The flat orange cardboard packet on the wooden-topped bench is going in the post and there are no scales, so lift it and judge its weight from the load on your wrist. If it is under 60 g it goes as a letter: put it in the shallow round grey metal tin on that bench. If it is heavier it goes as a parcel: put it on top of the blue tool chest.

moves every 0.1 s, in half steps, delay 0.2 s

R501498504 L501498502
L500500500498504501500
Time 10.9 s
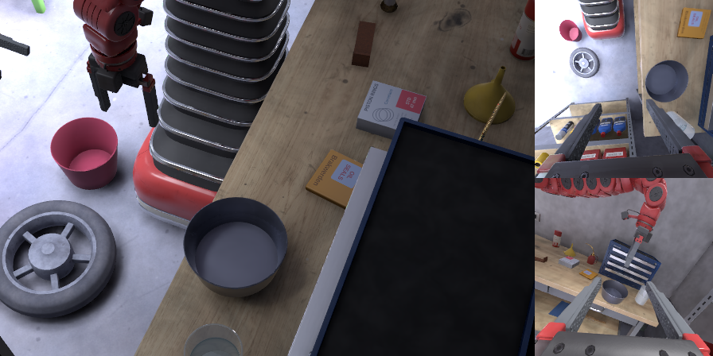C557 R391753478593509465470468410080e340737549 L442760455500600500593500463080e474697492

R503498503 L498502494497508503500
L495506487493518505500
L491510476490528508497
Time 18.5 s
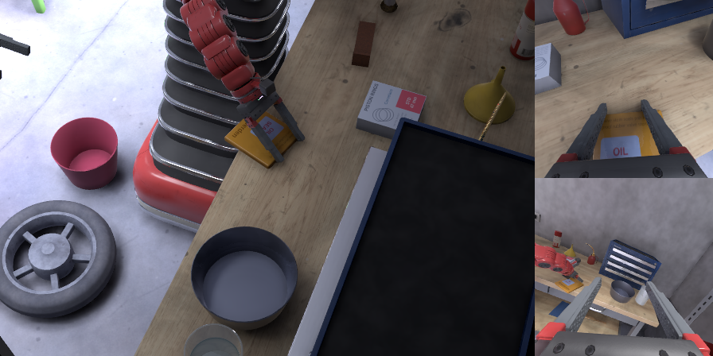C557 R391753478593509465470469410080e340737549 L513840494556569454437500423061e464793573

L494500506500500500500
hold
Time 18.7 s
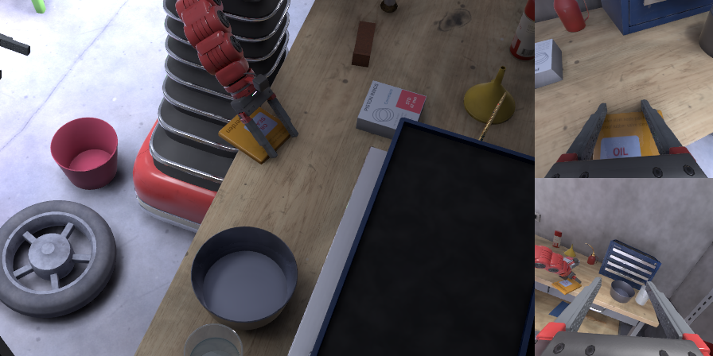C557 R391754478593509465470468410080e340737549 L510840497555570454436500423061e462792576

hold
L502490499496498501497
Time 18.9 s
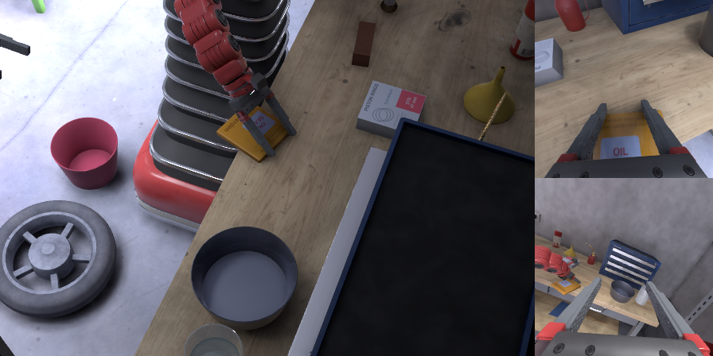C557 R391754478593509465470468410080e340737549 L510840497555569454436500423061e462792577

L502480499492498503492
L499464498485494505500
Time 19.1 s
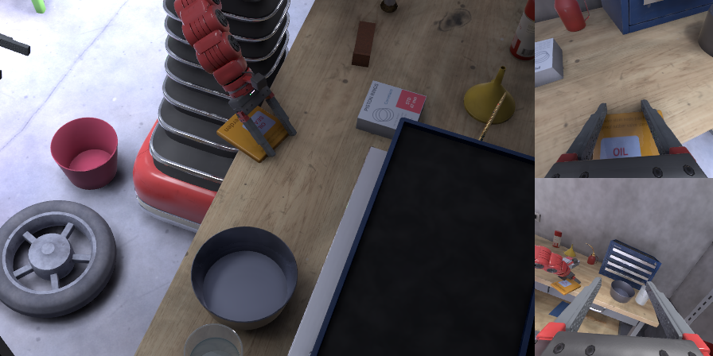C557 R391754478593509465470468410080e340737549 L510840497555569454436500423059e462792577

L498456501477492508491
L490456508469488509500
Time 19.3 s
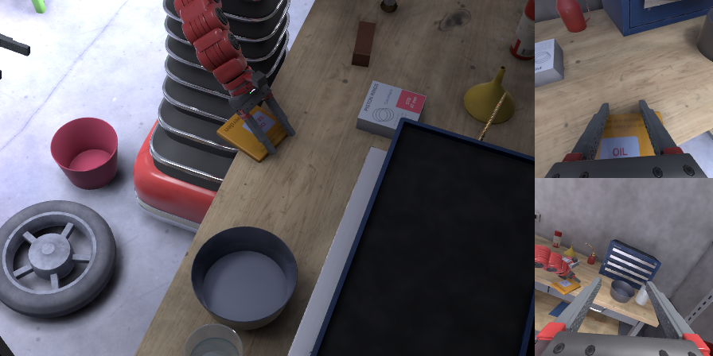C557 R391754478593509465470469410080e340737549 L510839497555569453437497422053e462791578

L482464515464486511491e488478549
L476472521460484512500
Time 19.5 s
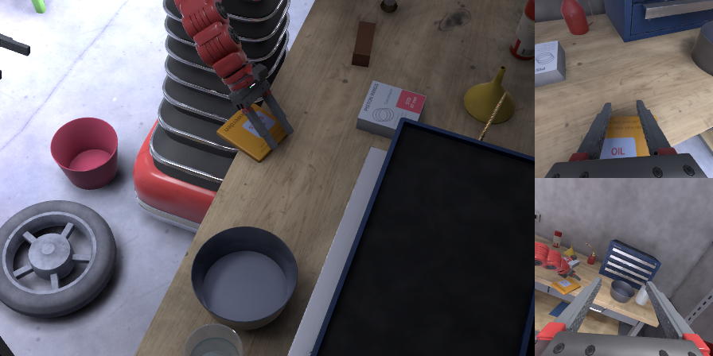C557 R391754478593509465470469410080e340737549 L509835497555567449439490421044e461790579

L470478523458484513496
L467484527458484513500
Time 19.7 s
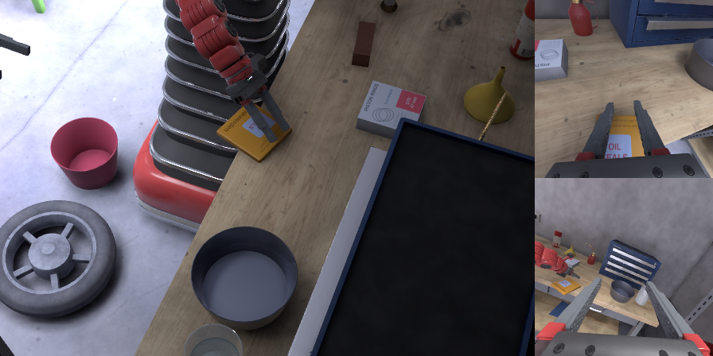C557 R391753478593509465470468410080e340737549 L507832498555563445443480420035e461788584

L465488525456484514500
L463494528456482514500
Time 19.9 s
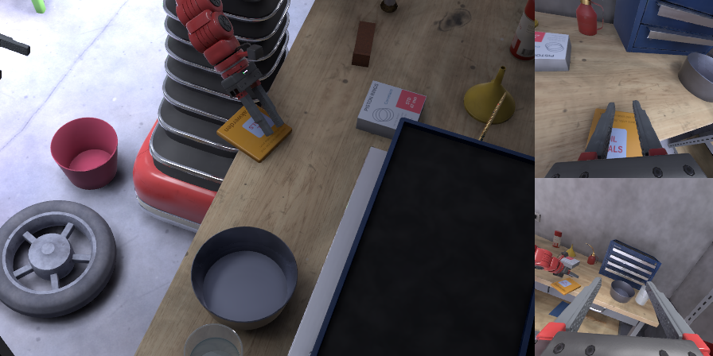C557 R391754478593509465470469410080e340737549 L504830501556556439449465421031e461787592

L464500530459482515500
L462502531459482515500
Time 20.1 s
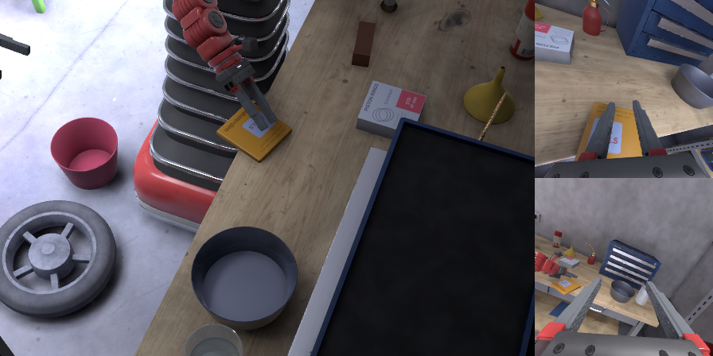C557 R391753478593509465470468410080e340737549 L501829503557550435455453424031e464789597

L464502530459482515500
L465502532456482514500
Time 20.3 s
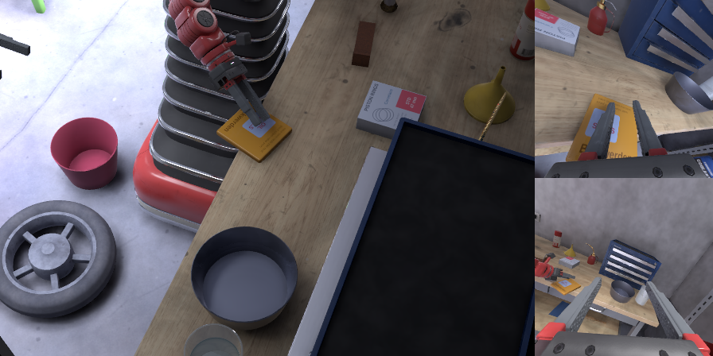C557 R391754478593509465470469410080e340737549 L497829505558545432461442428031e468792601

L465502532456484514500
L464500530457484516500
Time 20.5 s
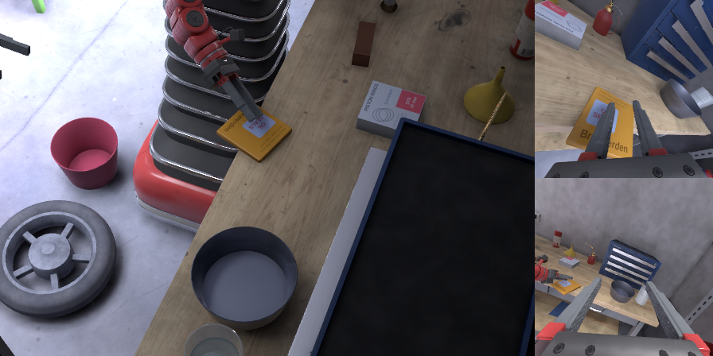C557 R391754478593509465470469410080e340737549 L495830507559540430465435433031e469793602

L464500530459482515500
L463502534459482515500
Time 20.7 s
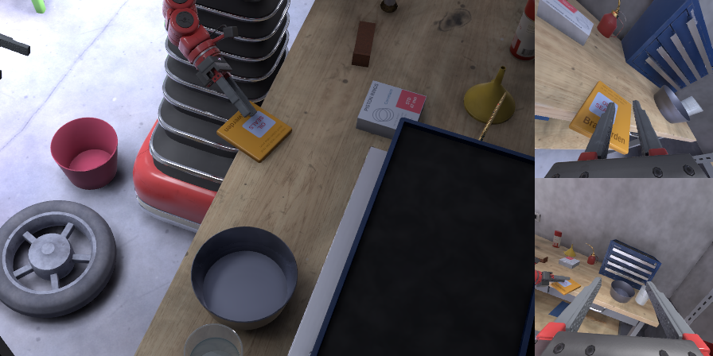C557 R391754478593509465470469410080e340737549 L491830510561533428470425441031e472796603

L465504534459482515500
L465508532459482515500
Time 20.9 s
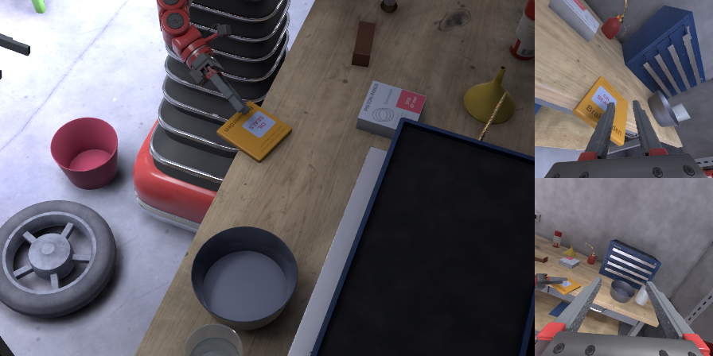C557 R391753478593509465470468410080e340737549 L488830513564526427477417449031e472799602

L470514530459482515500
L475524526459482515500e448518472
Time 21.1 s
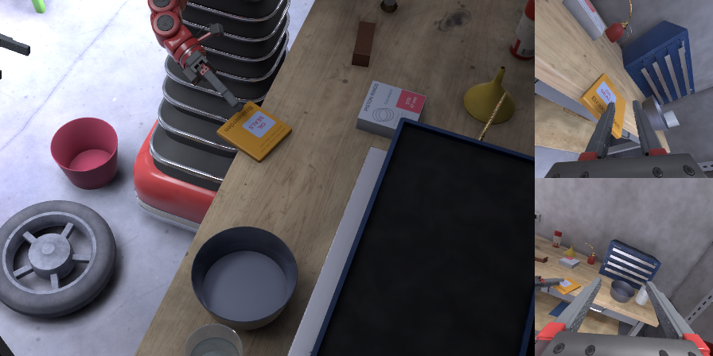C557 R391754478593509465470468410080e340737549 L484831516567518428484409462031e470802601

L480536522459482515500e440516464
L487544517460482514500
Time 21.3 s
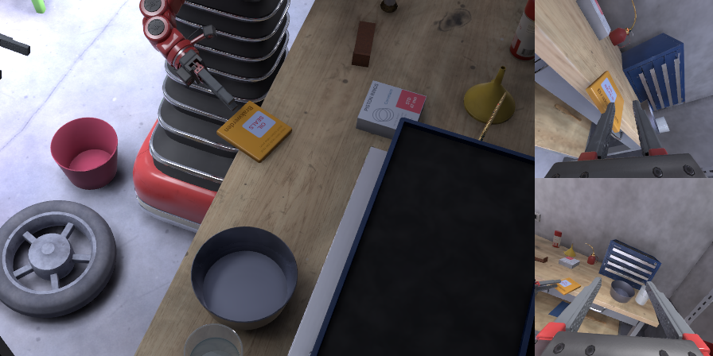C557 R391754478593509465469469410080e340737549 L482832518569513429488405471031e468803599

L491544512464484513500
L499536509472488510500
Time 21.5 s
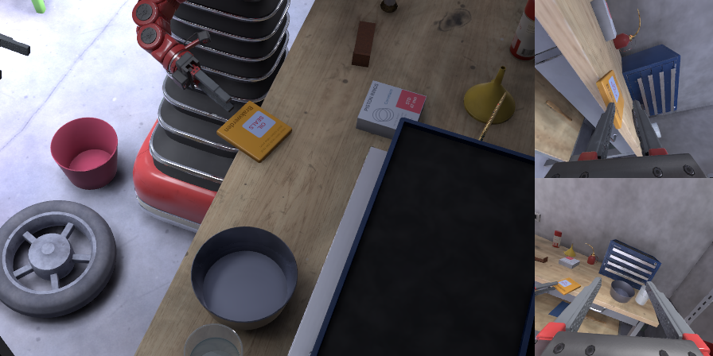C557 R391754478593509465469468410080e340737549 L480836520573506432494401485031e461806595

L502526506480492509500
L503512503487494507500
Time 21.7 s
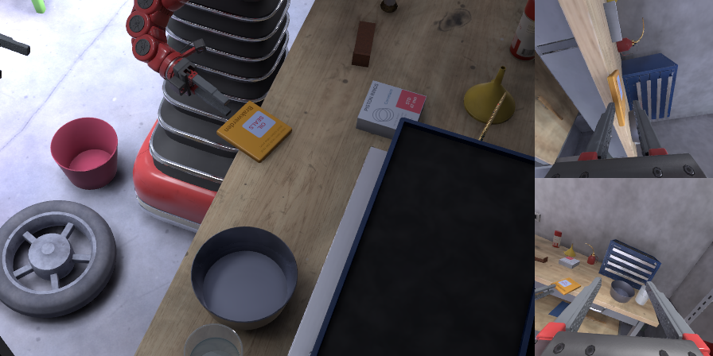C557 R391754478593509465469469410080e340737549 L479839521575502434496400493031e458807592

hold
hold
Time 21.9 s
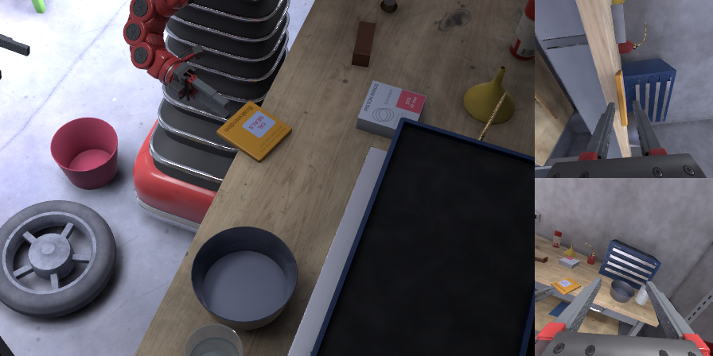C557 R391754478593509465469469410080e340737549 L479841521576499435498400499031e455807588

hold
hold
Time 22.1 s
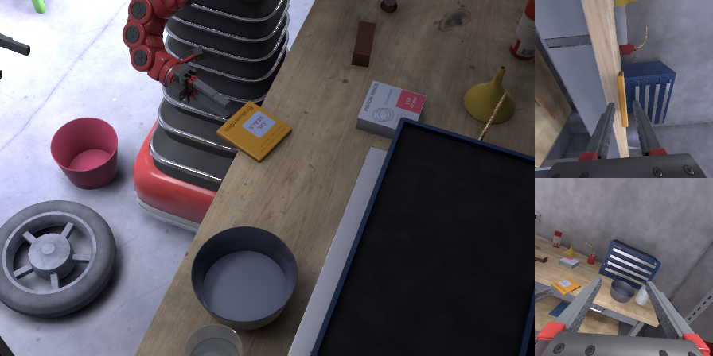C557 R391754478593509465469468410080e340737549 L480841521577499436499400501031e454807587

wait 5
L509500495
L517500488500500500497
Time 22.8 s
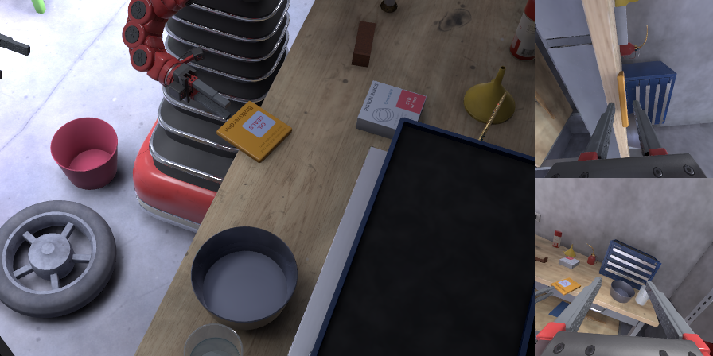C557 R391754478593509465470468410080e340737549 L479841521577500436500400500031e454807587

L527498475
L537498468
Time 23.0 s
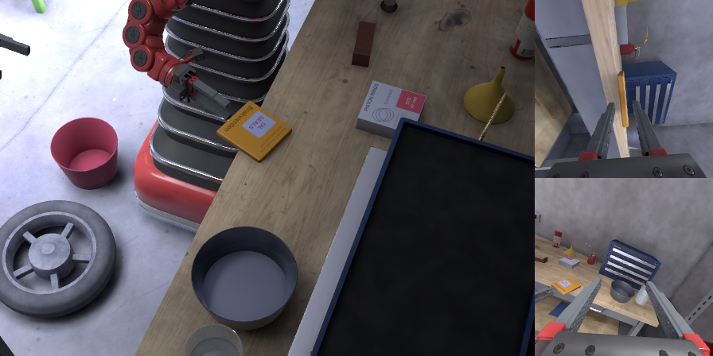C557 R391754478593509465470468410080e340737549 L480842521577500436500400500031e454807586

L543498466500498500496
L542498470
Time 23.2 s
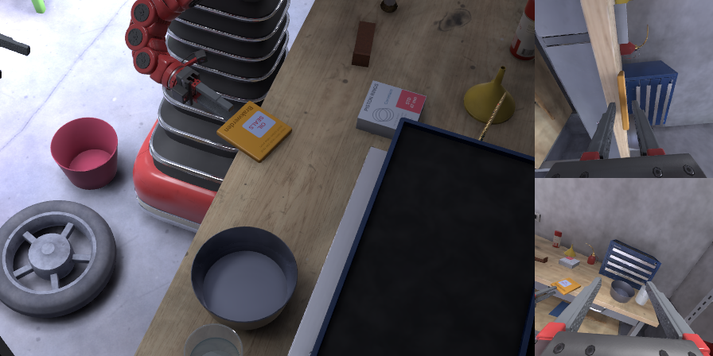C557 R391754478593509465470468410080e340737549 L482842518577500436500400500028e455808586

L532498478501500502497
L520498484
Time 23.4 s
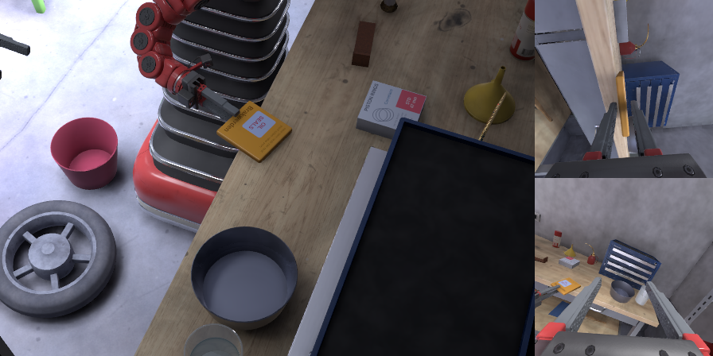C557 R391754478593509465470469410080e340737549 L487842515578499437499400500024e459809584

L510498492501502502497
L506498498500500500500
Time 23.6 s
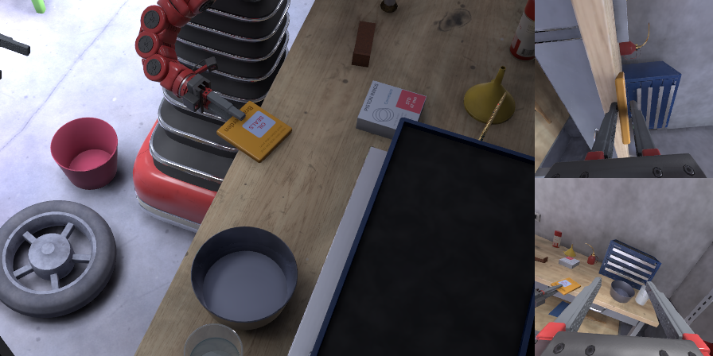C557 R391754478593509465470469410080e340737549 L488842513578500437500400500021e460810584

L503498501500500500497
hold
